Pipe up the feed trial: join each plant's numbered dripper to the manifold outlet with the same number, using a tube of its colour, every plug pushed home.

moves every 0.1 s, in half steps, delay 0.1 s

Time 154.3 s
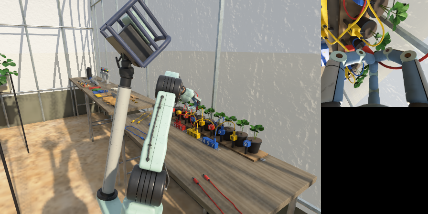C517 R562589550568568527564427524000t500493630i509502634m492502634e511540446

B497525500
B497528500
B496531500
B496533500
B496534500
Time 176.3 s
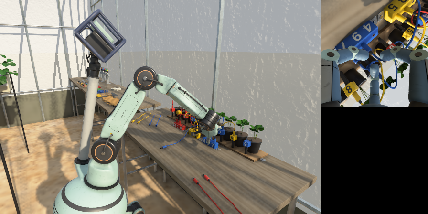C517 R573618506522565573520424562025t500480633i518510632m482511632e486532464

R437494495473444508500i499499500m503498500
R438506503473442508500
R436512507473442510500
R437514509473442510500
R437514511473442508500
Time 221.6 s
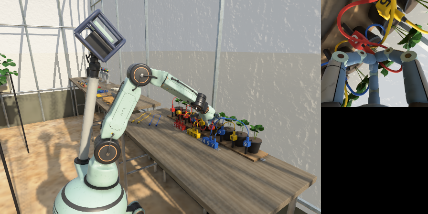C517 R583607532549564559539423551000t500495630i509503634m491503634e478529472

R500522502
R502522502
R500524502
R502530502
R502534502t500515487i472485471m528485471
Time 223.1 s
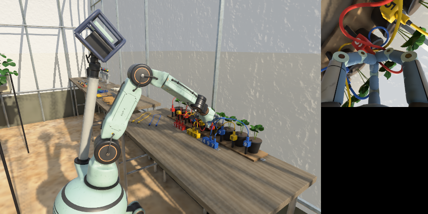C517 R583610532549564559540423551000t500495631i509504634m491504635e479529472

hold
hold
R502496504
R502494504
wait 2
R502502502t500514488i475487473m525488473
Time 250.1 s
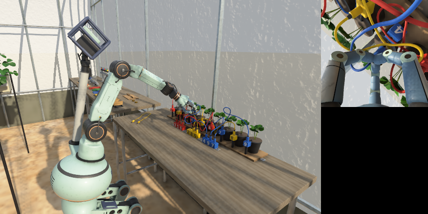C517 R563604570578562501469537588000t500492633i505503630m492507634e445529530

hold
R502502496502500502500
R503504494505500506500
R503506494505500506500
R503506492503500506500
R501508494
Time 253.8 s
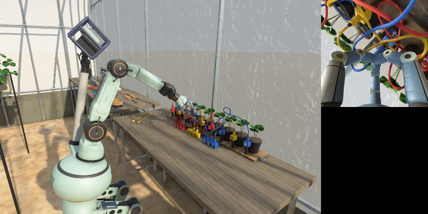C517 R559604567577563504469532589000t500492633i505503630m492507634e442527528

hold
R500504500
R500506500502498500500
R502506502
R504506502
R506506503
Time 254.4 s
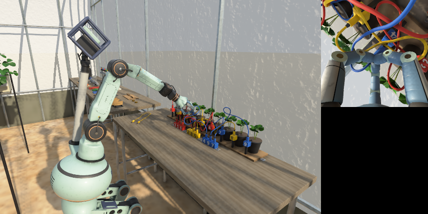C517 R560606567577563506468532589000t500492633i505503630m492507634e442528528

R506504505
R506504505
R504504504
R502506502
R500508500t500517486i484490484m521485478
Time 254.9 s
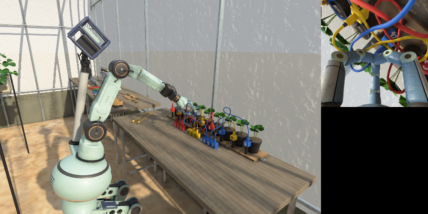C517 R561607568577563505468532589000t500492633i505503630m492507634e444529529

R500510500t500519485i482489482m523484475
R500510500t500520483i480488479m525483472
R500510500
hold
hold
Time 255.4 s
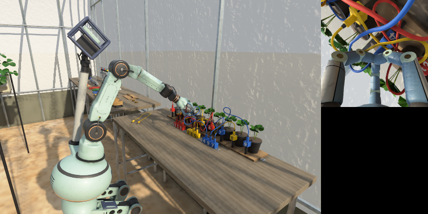C517 R561607568578563506468532589000t500492633i505503630m492507634e444529529

R502514500
R502520500
R502522500
R500526500
R502530500
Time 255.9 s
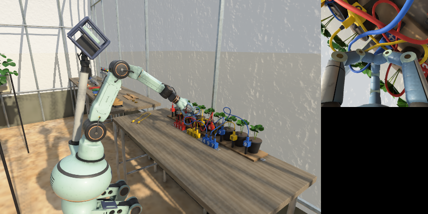C517 R561609568578562506468532589000t500492633i504503630m492507634e444529529

R502534500
R502532502
R502536502
hold
hold
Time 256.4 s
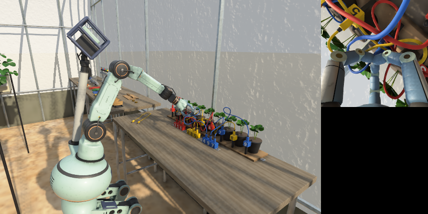C517 R560610568578562506468532589000t500491633i503503630m491506634e445529530

R504526500
R504516500
R504506500
R504498502
R504496502
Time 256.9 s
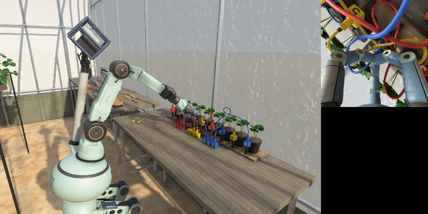C517 R560610568577563506468531589000t500491633i504503630m492506634e444529529

hold
Rm525483471
R502498500500500500500
hold
hold
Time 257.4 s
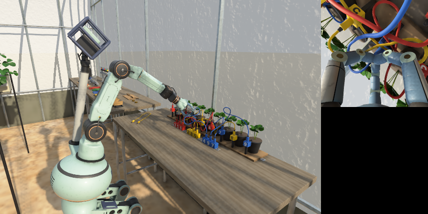C517 R561610568577563505468531589000t500492633i504503630m492507635e444529529

R502504500
R502508500t500514488i487491486m518487480
R502506500t500500496i500499497m504495492
R500500500t500490500i511505502m493502498
R492484501t500489501i512506503m491503499
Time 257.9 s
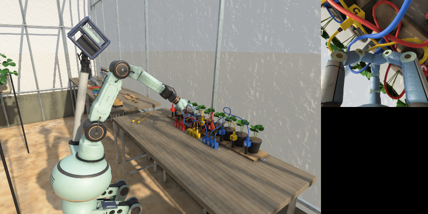C517 R561610568577563505468532589001t500490632i505503629m492506633e445529529

R478468500500502500500t500490501m489504500
R456458506498506504500t500496500m494503501
R439452515497512508500m498501500
R422464529495522514500i501501500
R411482538494528521500
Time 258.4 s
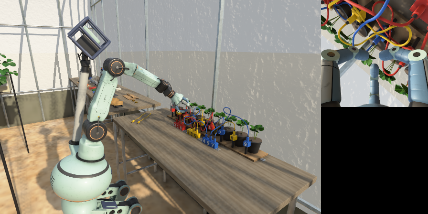C517 R550600570575566499473532591023t500480633i516509633m483510632e437525527

R409500544494532525500m501500500
R410508546492534525500
R410516546492534525500
R410522546492536525500
R410526546492536527500
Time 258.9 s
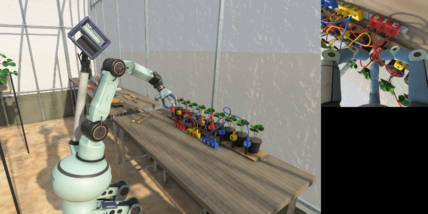C517 R524602581555580475494533594022t500480633i516510633m483510632e436526532

R413528544492534525500
R411528544492536525500
R411530544492536525500
R415532543492534527500
R415534543494536527500
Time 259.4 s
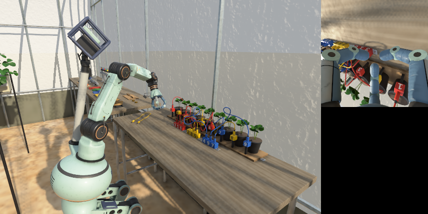C517 R500609593524587457516541590022t500480633i516510633m484510632e441534546

R415538543494536525500
R417542541492536525500
R421548537492534525500
R423552533492534525500
R428556522494530521500
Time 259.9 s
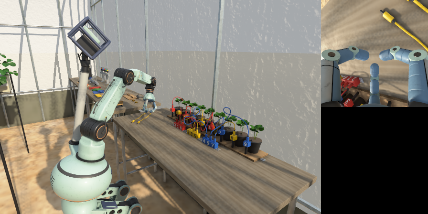C517 R476620604489585449533552579022t500480633i516510633m484510632e444544560

R443556511495524516500
R464546497499514510500
R483532491
R493516493
hold
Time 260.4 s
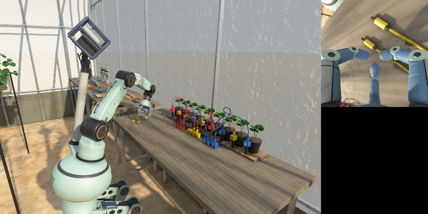C517 R465632605474582450538557573022t500480633i516510633m484510632e446548564

hold
hold
R500502498
R497504494500498500500
R495506494500496500500
R494506495500494500500
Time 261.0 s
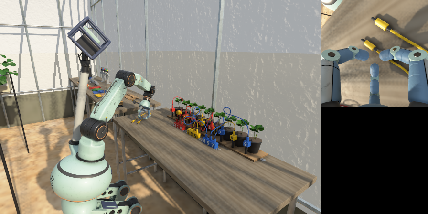C517 R464632604474582449537557573022t500480633i516510633m484510632e446548564

R495506492498494500500
R495506492498496500500
R495506494500496500500
R495506494500494500500
R495506494500494500500
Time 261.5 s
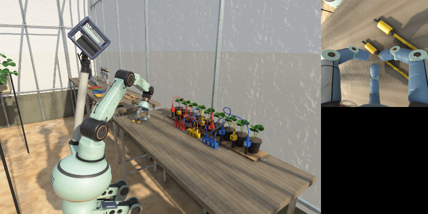C517 R463634602476582448534557575022t500480633i516510633m484510632e445547564

R495506494500496500500
R493506493500496500500
R493506493500494500500
R496506496
R498508498
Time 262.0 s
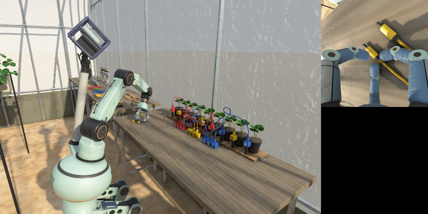C517 R462636600479582447530557576022t500480633i516510633m484510632e444546563

R500510500
R500512500
R500500500
hold
Rm500501501
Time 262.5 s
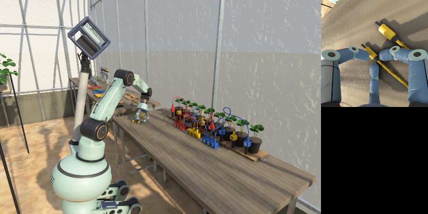C517 R461637600479582447530557576022t500480633i516509632m484509632e444546563

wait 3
R500502500t500502500i498499500m502499500
Rt500505500i496498500m504497500
R500504500
Rt500505500i496498500m505498500
Rt500504500i496498500m505498500
R500504498t500502500i496498500m505498500
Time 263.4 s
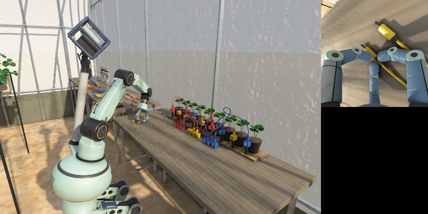C517 R461637600479582447530557576012t500486633i512507632m488506633e444546563

Rt500499500i496498500m505498500
R500502500i496498500m502499500
R500494500i496498500m500500499
R498484500t500502499i497499498m504498497
R500476500t500505497i495497495m507497495
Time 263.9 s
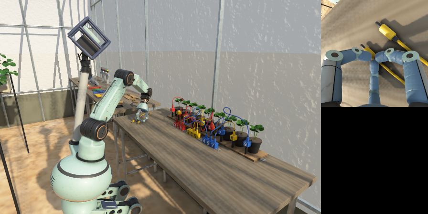C517 R461636600479582446530557576008t500485633i508505633m490505633e444546563

R500474500i495497495m508496495
R500472500
R500474500
R500486500
Rt500502500
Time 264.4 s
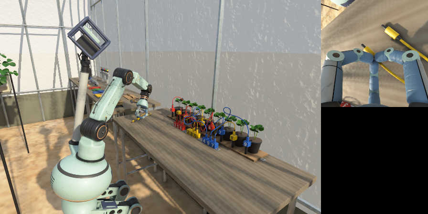C517 R461630600479582447530557576005t500489630i509504633m491504633e443544561

hold
hold
R513488489506498499500t500505498i489495492m511495492
R528476474514498497500t500506496i487494490m513494490
R548474452525500492500t500506497m514494490
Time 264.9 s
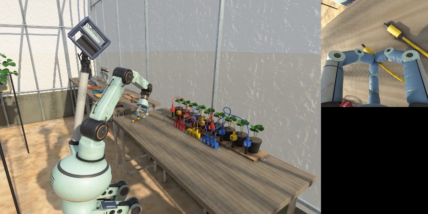C517 R463628599480584449530555578002t500491630i509502632m491503633e443543560

R565480436535500487500t500506497i486495489m515494489
R572484428539500487500i485495489
R574484425541500486500t500506496i484494488m516493487
R574486427541500484500t500507496i483494487m517493487
R574486425541500484500t500508495i483493486m518492486
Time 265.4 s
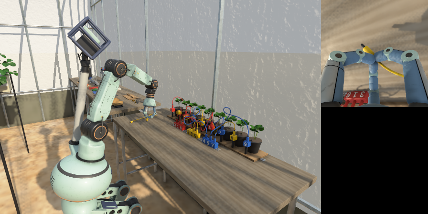C517 R481623581490598481534522591001t500492630i509502633m491502633e438528536

R572488428539500485500i482493485m518492485
R572488428539500485500t500509494i481492484m519491484
R568488432537500487500i480492484m520491483
R567490436535500487500t500510493i480492483m520491482
R567492440533500487500i479491482m521490481
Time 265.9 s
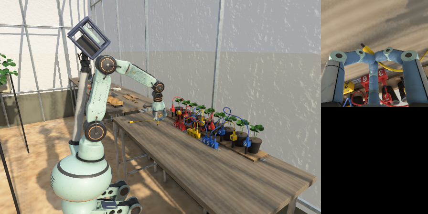C517 R501620563504598518535482592001t500492630i509502633m492502633e428522521

R567492444533498487500t500511492i478491481m522490480
R572494450535498487500i478490480m522490479
R580494451537500485500m522490480
R588494454539500485500i478491480
R593494462539500485500t500513491i476490478m524489477
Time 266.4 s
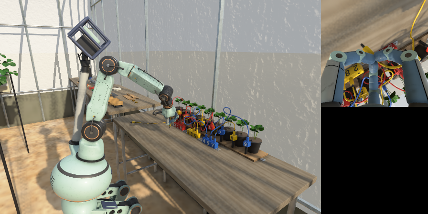C517 R521618549515586549530449581001t500493630i509502633m492502634e434523520

R594496474535500487500t500513490i476489477m525488476
R591500486531500487500t500514490i475489476m525488475
R580504501523500490500t500514489i474488475m526487474
R567508512514502495500t500515488i474488473m526487473
R546508518i473488472m527487471
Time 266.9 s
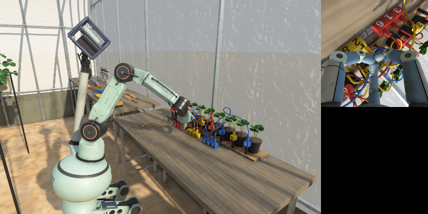C517 R546617545523568570523426563001t500493631i509502634m492502634e455532515

R527508516
R513504509502500498500i474488474m526487473
Rt500511492i478491480m522490480
R500500500i478491481
R500500500
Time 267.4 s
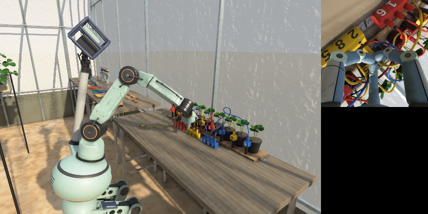C517 R551618547524566571523425562001t500493631i509502634m492502634e461536514

R500502500500500502500
R498504498498500504500
R498506498499500508500
R500506500
R504506504
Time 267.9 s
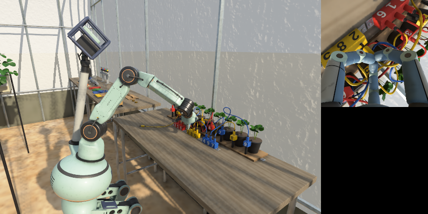C517 R551619547521567571526426562001t500493631i509502634m492502634e462536514

R506506505
R506506505
R506506503
R504504504
R502506504
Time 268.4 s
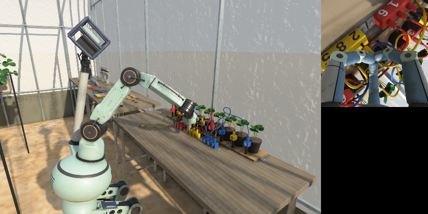C517 R553620548521567571526426562001t500493631i509502634m492502634e463538514

R500508500
R498508498
R498510498t500512490i476489477m524488477
Rt500514489i474488474m526487474
Rt500516487i473487471m527486471
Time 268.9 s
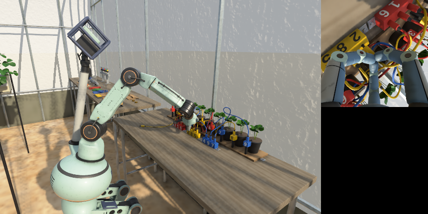C517 R552621548521567571525426562000t500494630i509503634m492503634e464538514

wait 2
R500512500m528485471
R500518500
R498524500
R498524500
R500526500498500502500
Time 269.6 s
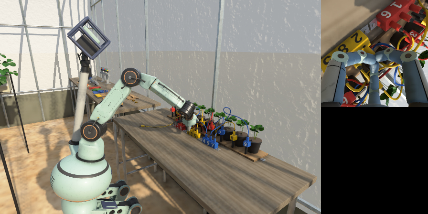C517 R552623548522567571525426562000t500495630i509504634m492504634e464538514

R500532502
R500536502
R500534504i472484470m528483470
hold
R500530504m528482471
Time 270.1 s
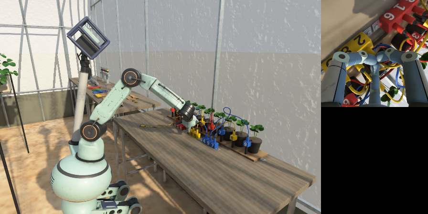C517 R552624547522567571525426562000t500497630i509505634m492506634e465539514

R500522504
R500512504
R500502504
R500494504
R500494504
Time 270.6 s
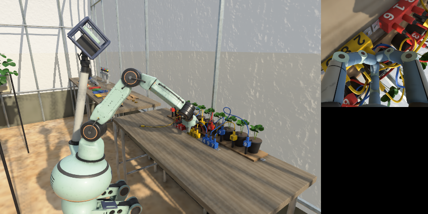C517 R552624547521567571525426562000t500496630i509504635m492505634e465539514

R500496502
hold
hold
R500504500t500514488i474488473m525487473
R500508500t500504494i486495485m513494485
R500504500t500492500i502504495m498503495
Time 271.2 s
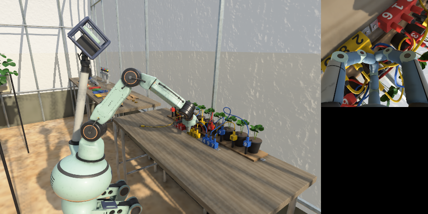C517 R552623548521567571526426562000t500494631i509502635m492503635e465539514

R500498500t500487502i508507498m491506498
R497482492t500486503i509508499m490507499
R491468485498498502500t500492502i509507501m490507501
R469462489494490505500t500498501i503503501m492505501
R448460496491480509500i500500501m496502501
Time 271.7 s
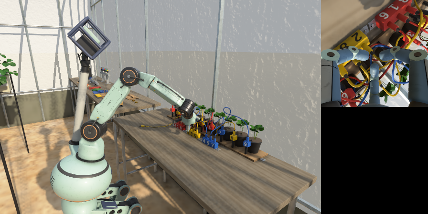C517 R550619546519568570526427564024t500480633i517510632m483510632e463537514

R427474516485472513500t500501500m501499501
R419496533481466516500i499499500
R415510543479464516500m503498500
R416516545479464518500
R414516548479464518500
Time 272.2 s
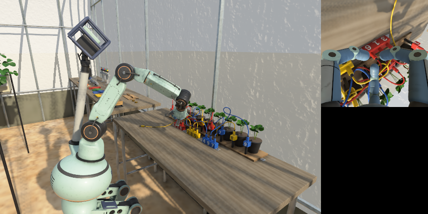C517 R529616553492579560514441580023t500481633i517510633m483510633e455533518

R416516547479464518500
R418516547481464518500
R416516547481464518500
R416516547481466516500
R414516548479464516500
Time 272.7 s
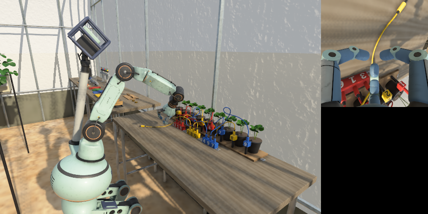C517 R505621565462585537493458590022t500481633i517510633m483510632e452532525

R416520547481466516500
R419524543483468515500
R429528534485474513500
R438530527489480509500
R457528518495490506500
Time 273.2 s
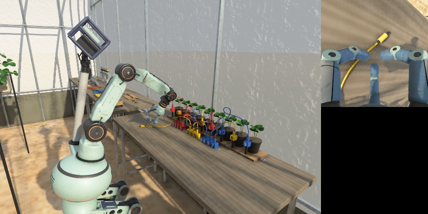C517 R483628576444583509472471591022t500481633i517510633m483510632e452534533

R475524508
R488514501
hold
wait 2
R500502500
R496504500
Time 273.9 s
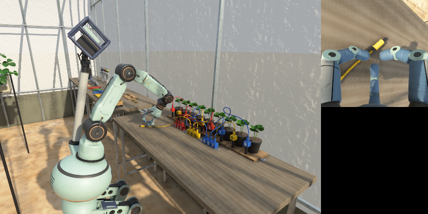C517 R478631578442582507470471591022t500481633i517510633m483510632e451534535

R492506501
R492506499
R492506499
R492506501500500498500
R492506501
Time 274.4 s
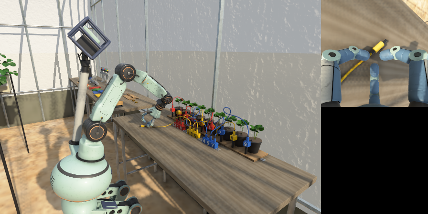C517 R476633577442581507470471591022t500481633i517510633m483510632e451534535

R492506499
R492506499
R494506501
R494506501
R492506499
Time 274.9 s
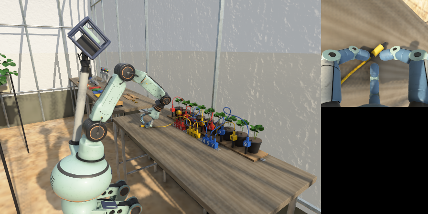C517 R474635577443582507470471591022t500481633i517510633m483510632e450534535

R494508499
R496510500
R500510500
R500510500
R500500500
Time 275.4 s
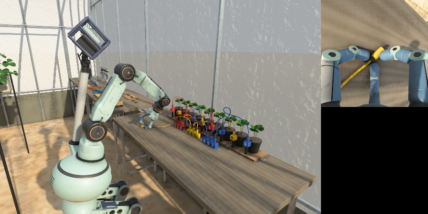C517 R473637577443582507470471591022t500481632i517510633m483510632e450534536

Rt500499501
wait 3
Rt500499500
Rt500502500i498499500m502499500
Rt500505500i495497500m504498500
R500502500
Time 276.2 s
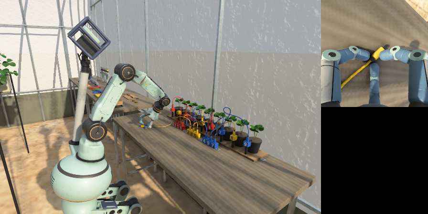C517 R473637577443582507470472591021t500482633i516509633m484509632e450534536

R500504500t500505500i495497500m504498500
Rt500504500i495497500m504497500
Rt500504500i499500500m504497500
R500504500t500504500m504497500
Rt500505500i500500499m504498500
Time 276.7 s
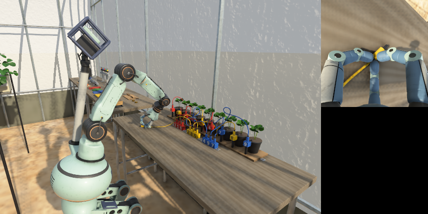C517 R473637577443582507470471591008t500489633i512507633m490506633e450534536

Rt500500499i498499499m501500499
R500496500t500503498i494496497m504497497
R498488500t500503497i493496497m505496496
R500478500t500504497i494496497
R500474500t500505497i495497497m506496495
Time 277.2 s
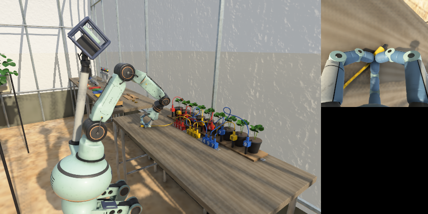C517 R473636577443582507470471591005t500490633i509505631m491506633e450534535

R500472500
R500474500
R500480500m506495496
hold
hold
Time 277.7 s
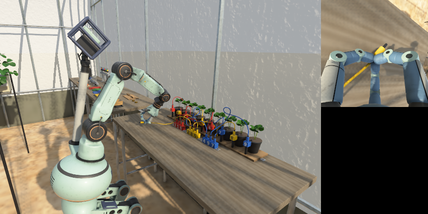C517 R473629577443582507470472591002t500491633i506504630m492507633e447532534

hold
R512486505503498492500
R529468514504496480500t500508495i494496496m510492492
R550458522505492463500t500510493i492495494m512491489
R569454530508490449500i491495494m513491489
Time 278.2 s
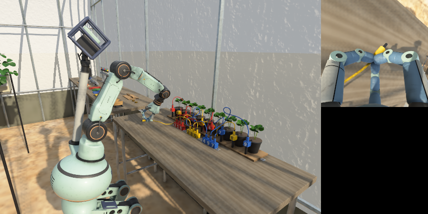C517 R478625579452587507465473590001t500491633i506503630m492506633e445530532

R579452535509488441500t500511492i491495493m514490488
R581454535509488439500i490494492
R579458533509488441500t500512491m515489486
R581460533509488439500i489493491m516489486
R581460535509486437500t500513490i488493490m516489485
